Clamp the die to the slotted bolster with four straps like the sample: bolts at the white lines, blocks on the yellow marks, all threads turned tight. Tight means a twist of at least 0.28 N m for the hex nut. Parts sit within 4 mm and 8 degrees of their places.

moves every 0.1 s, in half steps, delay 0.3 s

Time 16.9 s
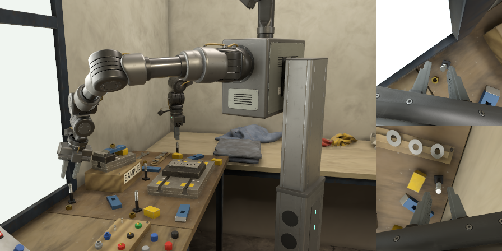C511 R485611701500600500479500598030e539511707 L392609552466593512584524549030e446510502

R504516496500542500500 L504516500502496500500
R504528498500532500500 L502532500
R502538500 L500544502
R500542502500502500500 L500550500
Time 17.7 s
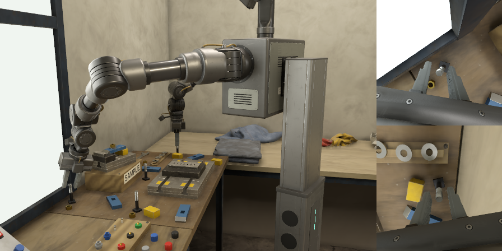C511 R486621701500600500501500600030e539520705 L392621552466593512583524551030e445517505

hold
hold
R500500500
hold
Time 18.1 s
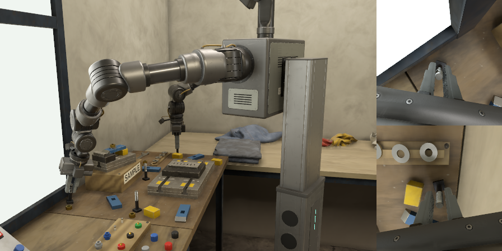C511 R486623701500600500501500600011e538521705 L392622552466593512583524551011e445517506

R500498500 L500498500
R500490500e502488502 L500488500
R500478500e500478504 L500478500
R502470500e500474506 L500472500
R502470500 L500470498
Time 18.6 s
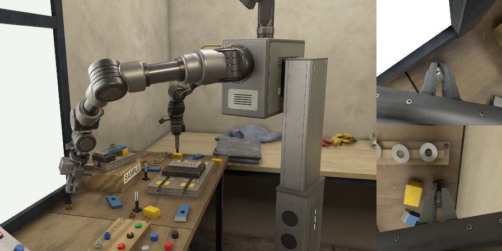C511 R486622701500600500501500600011e538520705 L392622552466593512583524551010e445517506

R502482500 L502480500
hold
hold
hold
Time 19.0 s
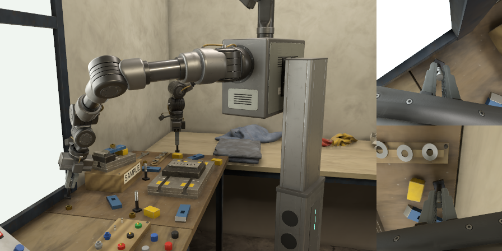C511 R486617700500600500501500600011e539516706 L392617552466593512583524551010e445514504

R502480498500498500500 L502482500
R506464494500494500500 L508464500
R521466475500480500500 L528464501500506498500
R539480451500462500500 L554476504502510496500
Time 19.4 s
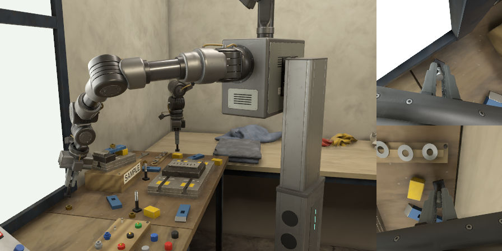C511 R486617701500600500501500600011e539515706 L392616552466593512583523551010e446513503

R554490432500444500500 L580488510504514494500
R564498420498432500500 L600498511504518492500
R568502414498430498500e502480502 L608502511502520490500e517494468
R568502414500430498500e492482492 L610502511502520490500
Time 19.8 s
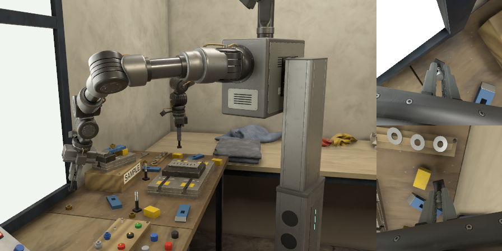C511 R491611693500600501480499598011e542509710 L400610553469594514586522547010e449511497

R568502412500428500500e486484484 L610502513502520490500
R566502414498430500500 L608504511502520488500e515512476
R566502416500430498500 L610504511502520488500
R562506424500436498500 L608504509502520490500
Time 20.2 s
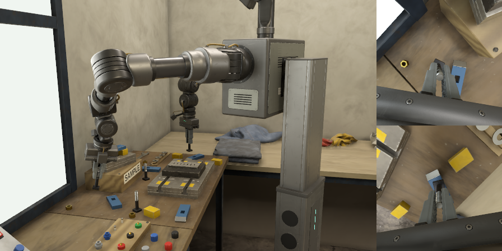C511 R505611675500600501433499574011e541506709 L423610555477595520593515534010e452510490

R546516441500450498500 L608502511502520490500
R531530461500468500500 L608502511502520490500
R514534484498486500500 L604502511500520490500
R504530496 L596504511500518490500
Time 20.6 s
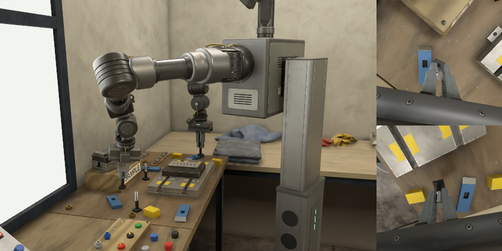C511 R517612659500600500407500538011e537506705 L444611557486596523597509521010e454513487

R500518502500500500500 L572516508500514492500
L544530503500508496500
L520534501500504498500
L506530500e492510512
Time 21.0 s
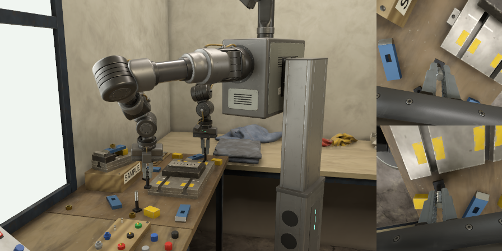C511 R521619654500600500403500524011e535513701 L468612559498597525600501506010e453516490

L500516500e498506506
Le500502500
hold
R502500500
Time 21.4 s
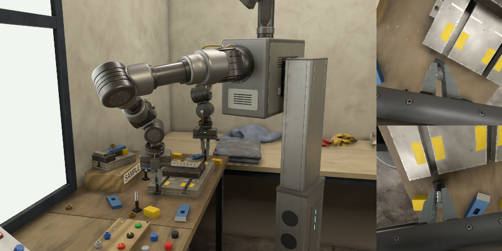C511 R521619654500600500403500524011e535513701 L472619559500597524600500503010e452519492

R500500498
R498498488500502500500 L502498506502502500500
R497498478 L506496514504504502500
R497498476500502500500 L506498516
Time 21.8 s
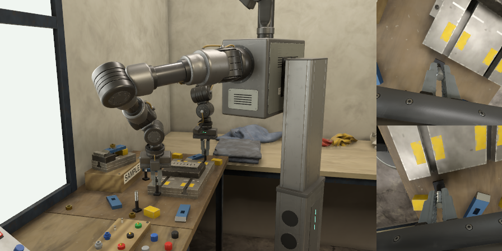C511 R521619654500600500403500524011e535513701 L472619560499597524600500503010e452519492

R497498478 L506498518502500500500
R495498476 L507498524
R491500466e479500465 L509498534
R487500448e471500449 L514498562
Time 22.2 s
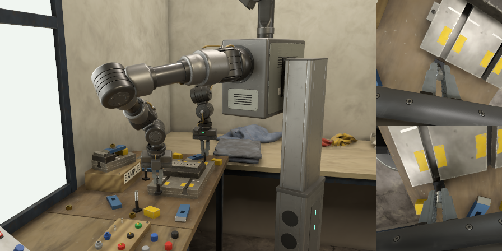C511 R521619650500600500403500525011e533514699 L473619562499596526600500501010e451520493

R484500430 L523498591
R484500426 L531496609
R507500520 L502498506498500502500 B500500500
hold
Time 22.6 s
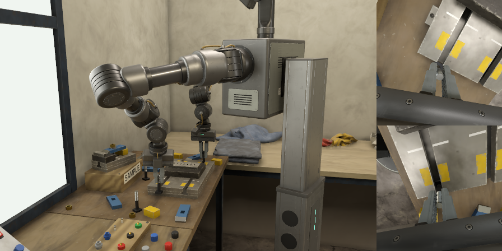C511 R518619639500600501403500525011e526514687 L474619569497597523600502502011e445521507

hold
hold
hold
R498498486 L502498502508500500500
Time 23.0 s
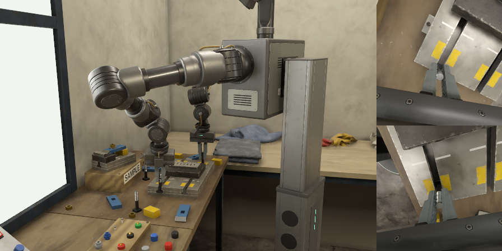C511 R518619640500600500403500525011e527515690 L474619569497597523600503501010e446522505

R495498474 L502496498516500498500
R491498448e477500449 L502496492520500497500
R484498428502500500500e474514439 L500496488522500499500
R486500436e483526452
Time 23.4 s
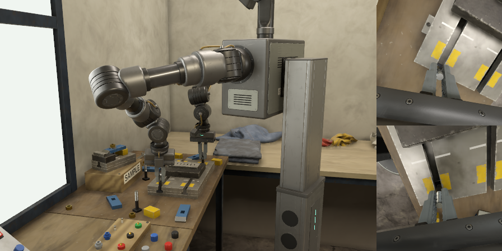C511 R518619638500600500403500525011e526515687 L474619569498596527600502502010e448522500

R493500464e493524476 L500496494504500500500
R498500488e498512490 L500496504
R500500500e498500494
R500500500e500500500
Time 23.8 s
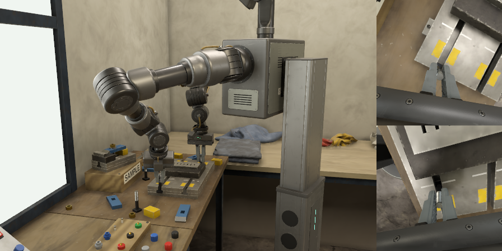C511 R515619625500600501403500525011e522519677 L474619567499592538600501502010e454523490

hold
hold
hold
hold
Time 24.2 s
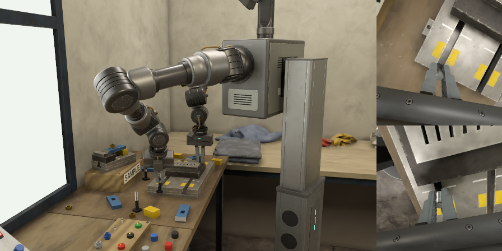C511 R514619625500600500403500525011e522520676 L474619568499593537600501502010e453523490

hold
hold
R502498500 L502496500
hold
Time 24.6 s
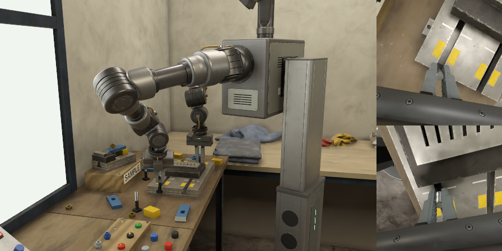C511 R514619625500600501403500525011e522520676 L474619568499593538600501502010e454523490

R502500502
hold
hold
L504496510498500500500
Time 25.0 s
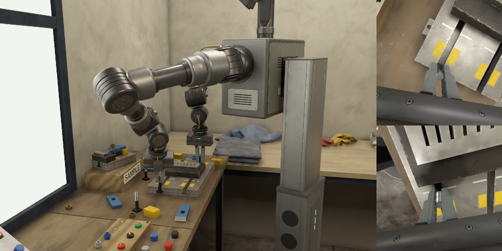C511 R514619624500600501403500525011e522520677 L474619568499593538600501502010e454523490

L507496520
L509496532498500502500
L511496540
L513496550
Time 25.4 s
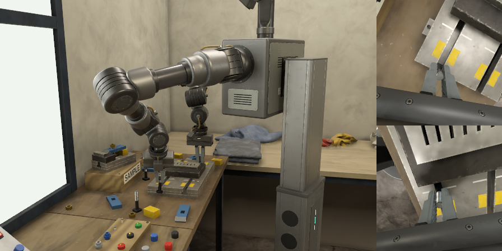C511 R515619624500600501403500525011e522520677 L475619569498593537600501502010e452523494

L513496554
L513494552
L511494548
L509494536
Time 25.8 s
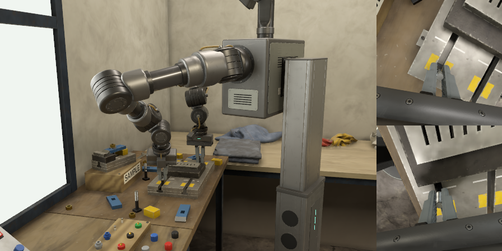C511 R514619625500600501403500525011e522520677 L477619578498593535600502502010e446526507

L509496524
L506496514
L504496506
L502496502502502500500
